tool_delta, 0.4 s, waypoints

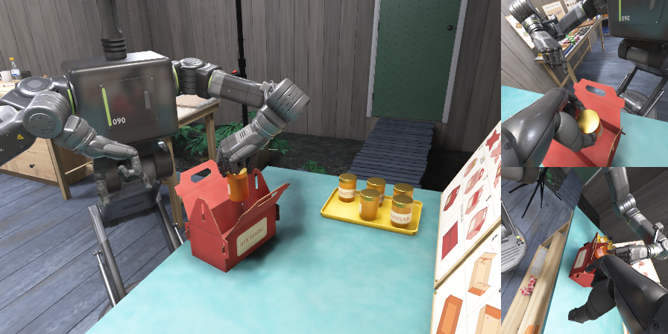R -287 362 724, 18 97 -18, 72 0 70, 57, tips 15 -2 124, 15 96 126, 7 44 74, -10 41 66, -21 39 60. L -52 366 819, -8 94 33, 97 0 22, 30, tips 15 -16 124, 15 -75 125, 6 -45 63, -10 -43 56, -22 -42 51. Base. Camera 554, -2 40 92, 100 5 0

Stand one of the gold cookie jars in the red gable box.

R500500500500500500501t500500500m500500500r500500500l500500500 L484503553499500502485t501487498i501514498m500500500r499500500l501501501 B500500500
